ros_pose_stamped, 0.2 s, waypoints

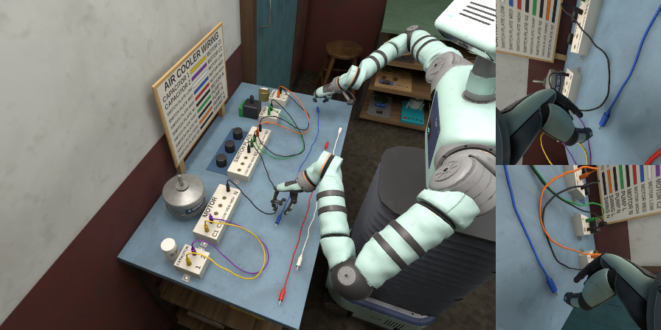R 467 -354 820, 13 -47 -87, 96 27 0, 12, tips 13 22 104, 13 57 106, 5 36 62. L 465 242 820, 3 49 -87, -100 7 0, 12, tips 12 -22 104, 13 -57 105, 5 -36 62. Base. Camera 362 752 1581, 25 -63 -74, -93 -36 -2
right_pose: {position: {x: 0.4672, y: -0.3541, z: 0.8201}, orientation: {x: 0.585, y: 0.771, z: -0.154, w: 0.200}}
right_gripper: {position: 0.0123}
right_thumb: {thumb_x: 0.0129, thumb_y: 0.0217, thumb_z: 0.1042}
right_index: {index_x: 0.0126, index_y: 0.0571, index_z: 0.1055}
right_middle: {middle_x: 0.0054, middle_y: 0.0362, middle_z: 0.0621}
left_pose: {position: {x: 0.4655, y: 0.2421, z: 0.8195}, orientation: {x: -0.661, y: 0.707, z: 0.172, w: 0.184}}
left_gripper: {position: 0.0125}
left_thumb: {thumb_x: 0.0121, thumb_y: -0.0217, thumb_z: 0.1042}
left_index: {index_x: 0.0126, index_y: -0.0572, index_z: 0.1054}
left_middle: {middle_x: 0.0053, middle_y: -0.0363, middle_z: 0.0622}
base: {forward: 0.0000, left: 0.0000, turn_left: 0.000}

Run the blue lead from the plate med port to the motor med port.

right_pose: {position: {x: 0.4677, y: -0.3531, z: 0.8031}, orientation: {x: 0.575, y: 0.753, z: -0.194, w: 0.254}}
right_gripper: {position: 0.0126}
right_thumb: {thumb_x: 0.0130, thumb_y: 0.0218, thumb_z: 0.1041}
right_index: {index_x: 0.0132, index_y: 0.0567, index_z: 0.1053}
right_middle: {middle_x: 0.0048, middle_y: 0.0367, middle_z: 0.0614}
left_pose: {position: {x: 0.4662, y: 0.2406, z: 0.8029}, orientation: {x: -0.650, y: 0.689, z: 0.221, w: 0.234}}
left_gripper: {position: 0.0126}
left_index: {index_x: 0.0124, index_y: -0.0568, index_z: 0.1054}
left_middle: {middle_x: 0.0053, middle_y: -0.0364, middle_z: 0.0616}
base: {forward: 0.0000, left: -0.0002, turn_left: 0.000}
